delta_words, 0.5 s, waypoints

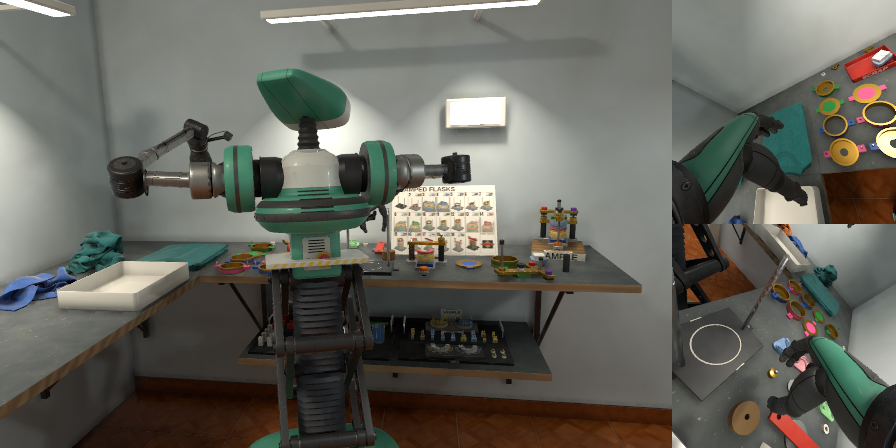R 137 395 1951, -1 100 1, -100 0 -9, 56, tips 14 11 125, 24 82 126, 7 83 126, -10 41 65, -21 39 59. L -463 188 1810, -1 100 -1, 16 0 -99, 96, tips 15 12 123, 21 -106 124, 4 -106 125, -13 -107 122, -28 -104 102. Base. Camera 523, -1 19 98, 100 3 0

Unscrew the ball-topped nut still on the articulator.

R right 20 up 24 near 10 tipnear 1 cw 15 close 1t500500500i500500500m500500500r500499501l501500500 L left 1 away 1 B500500500
